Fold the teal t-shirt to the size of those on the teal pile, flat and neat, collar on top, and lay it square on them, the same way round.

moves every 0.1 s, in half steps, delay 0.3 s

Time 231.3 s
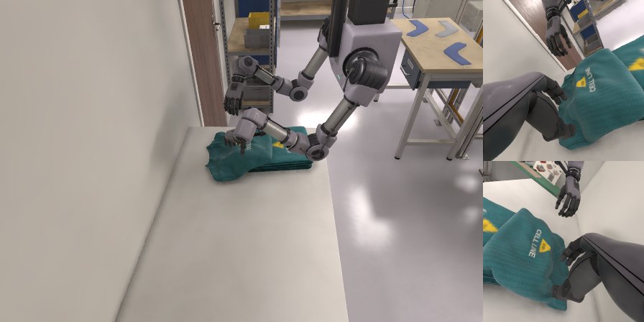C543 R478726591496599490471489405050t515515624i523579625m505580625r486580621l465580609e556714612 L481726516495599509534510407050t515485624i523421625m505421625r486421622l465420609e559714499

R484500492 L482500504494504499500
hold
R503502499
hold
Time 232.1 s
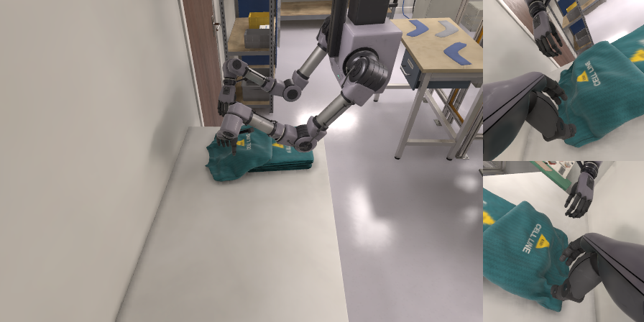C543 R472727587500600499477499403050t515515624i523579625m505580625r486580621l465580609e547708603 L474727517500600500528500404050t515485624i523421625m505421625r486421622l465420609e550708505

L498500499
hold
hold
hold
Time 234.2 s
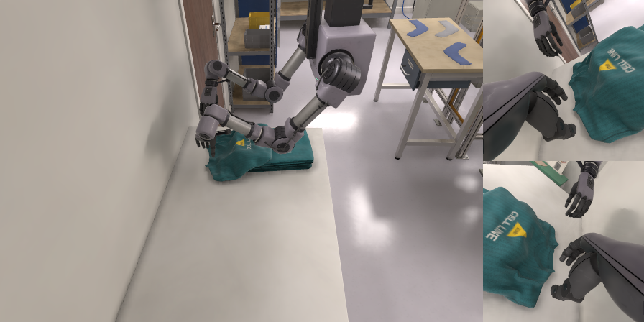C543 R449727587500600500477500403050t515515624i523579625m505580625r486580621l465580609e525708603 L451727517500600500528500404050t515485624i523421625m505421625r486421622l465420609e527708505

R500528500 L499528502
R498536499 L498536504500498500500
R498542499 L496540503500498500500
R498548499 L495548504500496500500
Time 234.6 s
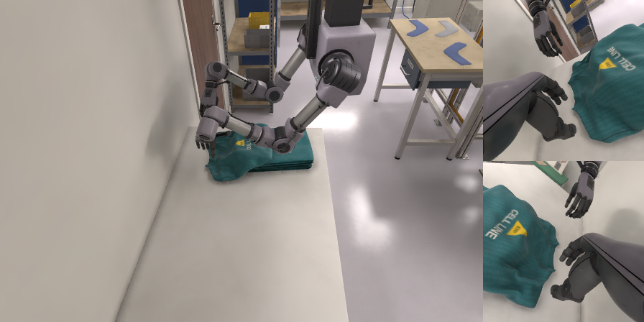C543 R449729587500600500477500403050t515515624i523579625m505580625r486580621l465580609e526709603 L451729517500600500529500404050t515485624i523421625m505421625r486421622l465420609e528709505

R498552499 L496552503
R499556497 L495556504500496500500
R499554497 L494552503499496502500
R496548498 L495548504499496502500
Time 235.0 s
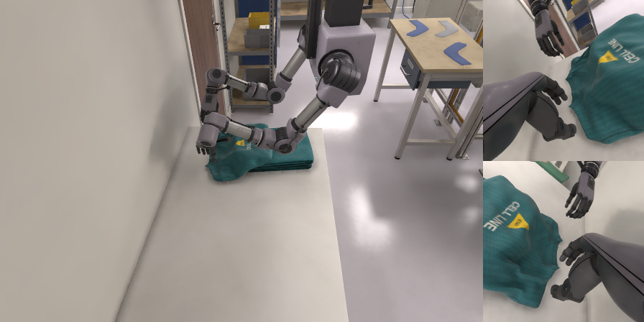C543 R449738586500600500477500403050t515515624i523579625m505580625r486580621l465580609e528710603 L450738517500600500531500405050t515485624i523421625m505421625r486421622l465420609e530710505

R498544499 L496544503
R498536499 L496538503500498500500
R498530499 L497530501500498500500
R498522499 L499522502
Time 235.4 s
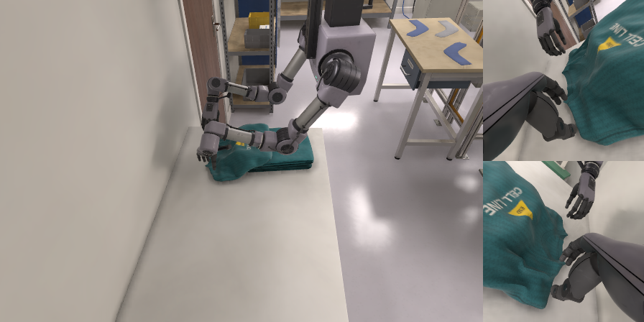C543 R448750586501600500477500403050t515515624i523579625m505580625r486580621l465580609e529711603 L449749518500600500533500406050t515485624i523421625m505421625r486421622l465420609e532711506

R500518500 L499518502500498500500
hold
hold
hold
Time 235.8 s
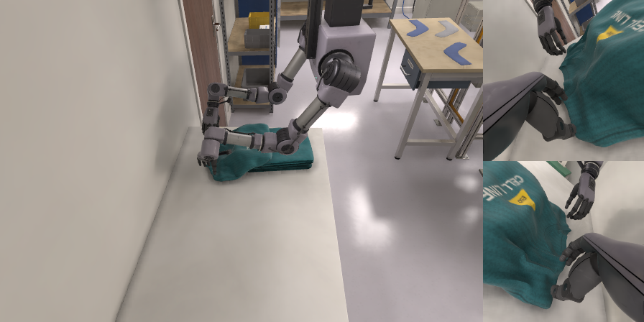C543 R448756586500600500477500403050t515515624i523579625m505580625r486580621l465580609e530711603 L448756519500600500534500406050t515485624i523421625m505421625r486421622l465420609e532711506

L500500500
R500502500 L500502500
R500506500 L500506500
R503510499 L502510501
R504516500 L504516500499500502500
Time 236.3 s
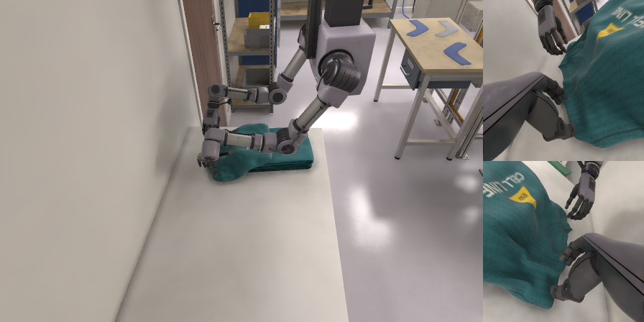C543 R448757586500600500477500403050t515515624i523579625m505580625r486580621l465580609e530711603 L448757519501600500535500406050t515485624i523421625m505421625r486421622l465420609e532711506

R504522500502500501500 L506520501
R504520500 L504518500
R503514499 L502514501
hold
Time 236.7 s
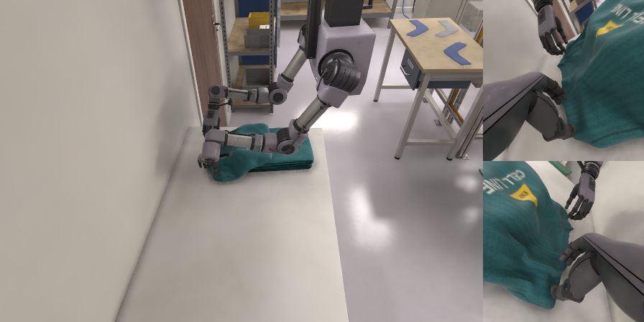C543 R448760586500600500477500403050t515515624i523579625m505580625r486580621l465580609e530712603 L449760519500600500535500406050t515485624i523421625m505421625r486421622l465420609e533712506

hold
L500500500
hold
R500500500
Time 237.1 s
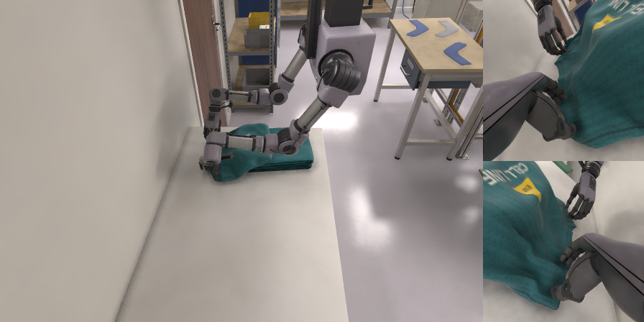C543 R449763586500600501477500403050t515515624i523579625m505580625r486580621l465580609e531712603 L449763519500600500535500406050t515485624i523421625m505421625r486421622l465420609e534712506

R500502500 L500502500
R500506500 L500504500
R500508500
R500506500 L500502500
R500506500 L500502500
R500506500 L500502500
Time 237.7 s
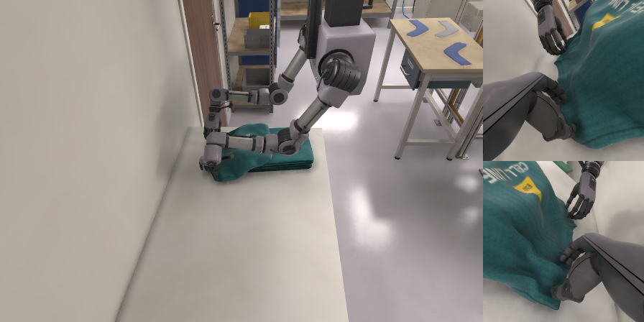C543 R449764586500600501477501403050t515515624i523579625m505580625r486580621l465580609e531712603 L449763519500600500535500406050t515485624i523421625m505421625r486421622l465420609e534712506

R500506500 L500502500
R500506500 L500504500
hold
Rt499500501
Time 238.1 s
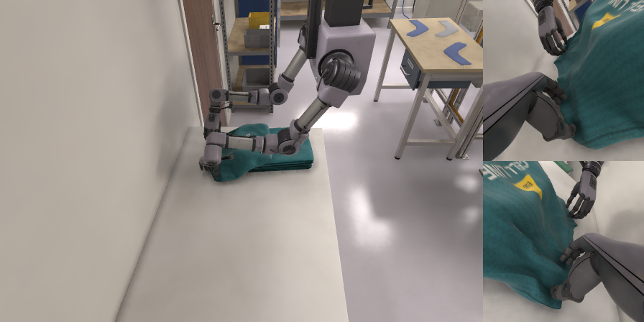C543 R449764586500600501477501403050t515514624i523579625m505580625r486580621l465580609e531712603 L449764519500600500535500406050t515485624i523421625m505421625r486421622l465420609e534712506

R503506499i500500501 L502502501
Rt499502501i500499501m500499501r500498500l501497500 L502504501t500498500i500502500m500501500r500502500l500501500
Rt499501500i500499500m500500501r500496500l501496500 Lt500499500i500501500m500499500r500504500l501504500
Rt500518497i499491499m500495499r501494500l501495500 Lt501483498i499508499m500504500r500505500l501505500
Rt502535490i499482496m500491497 L500504500t503468492i499516497m500508498
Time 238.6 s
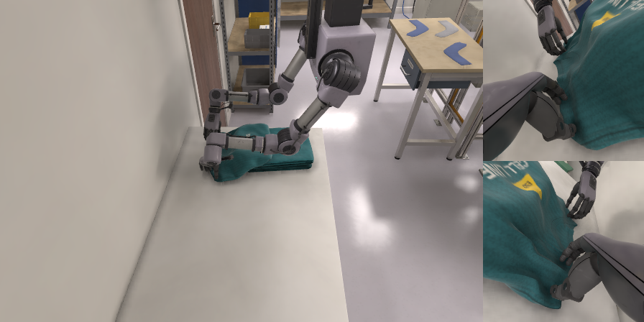C543 R449764586500600501477501403050t516514625i523579625m505580625r486580621l465580609e531712603 L449764519500600500535500406050t515485624i523421625m505421625r486421622l465420609e534712506

Rt504540486i498479495m500488497r500496500l501497500 Lt504462487i498520495m500512497r500503500l501503500
Rt502522493i499486497m500491499r501494500l501494500 L501502498t502479493i499513498m500510499r501506500l501506500
Rt500500502i500495500m500494501r501492500l502492500 Lt500499501i500504500r501508500l502508500
R499504502t499492505i500497500m500498501r501492500l502492500 L500502500t499508505i500502501r501508500l502508500
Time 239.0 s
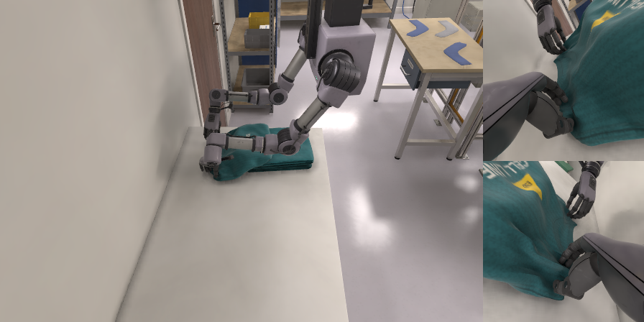C543 R449765586500600501477501403025t516532622i523570624m505574624r487574621l466575609e531712603 L449765519500600500535500406027t516469622i523430624m505425624r487426622l466425609e534712506

R502506501t499491505i500498501m500498501r501493500l501493500 L500504500t499509505m500501501r501507500l501506500
Rt499492504i500500501 L500504500t499508504i500500501l501504500
Rt499493503r500496500l501497500 Lt499506502i500499501r500503500l501503500
R504508502t499494502m500499501r500497500l501497500 L503504499t499505502r500502500
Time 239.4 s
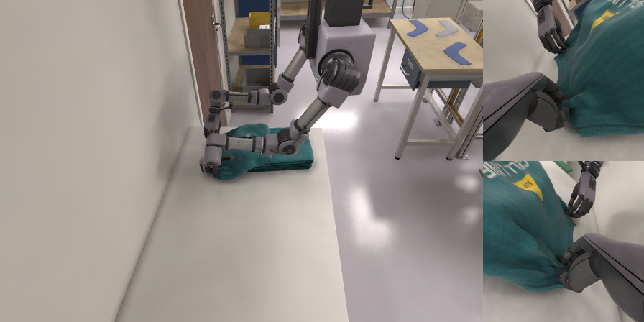C543 R449765585500600500477500403003t517545619i522562623m505565624r488566622l468566609e531712603 L449765519500600500535500406004t517455619i522438623m505434623r488434622l468433610e534712506

L503506499i500498501m500500501r500502500l500502500
R503508504t499492502i500503501m500502501r500502500l500502500 Lt500505501i500496501m500499501r500498500l500498500
R503506504t499486502i501508501m500506501r499509500l498509501 L503504499t500510501i501492501m500495501r499492500l498492500
Rt499483502i501510501m500508501r499510500l498509500 Lt500513501i501489501m500493501r499490500l498492500
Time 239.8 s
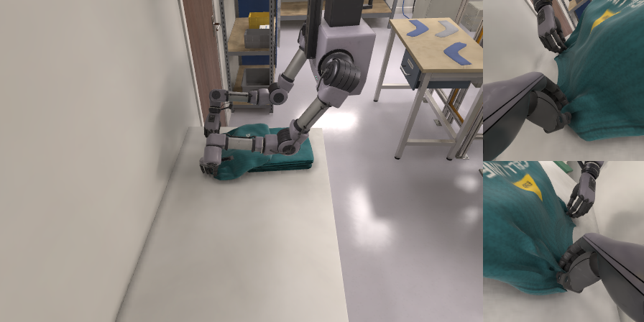C543 R449765585499600500477500403008t516539622i522561624m505564624r488560622l469560609e531712603 L449765519500600500535500406013t515464623i522439624m505435624r488439622l469438609e534712506

Rt499485502i501509501m500507501r499510500l498509500 Lt500511501i501490501m500494501r499491500l498492500
Rt499488501i501507500m500506500 Lt500509500i501492501m500495500
Rt500490501i500505500 Lt499506500i501494501
Rt500491501i500504500m500503500 Lt499505500m500497500
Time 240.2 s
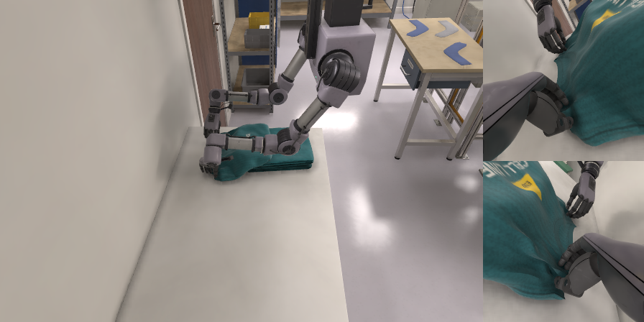C543 R448765586499600500477500403026t515528623i522569625m505569625r487568622l467569609e531712603 L449765519499600500535500406028t515474624i522432625m505430625r487431622l467431610e534712506

Rt500498501i500501500m500500501r500498500l500498500 Lt500499501i500499501m500500501r500502500l500502500
R506506501t500501501i500497501m500496501r500496500l501497500 Lt500495500i500502500m500504500r500504500l501503500
Rt500503500r500495500l501496500 Li500504500m500505500r500505500l501504500
Rt500503500i500496500m500495499r500495500l501495500 L504504500t500494500i500505500m500505500r500505500l501505500
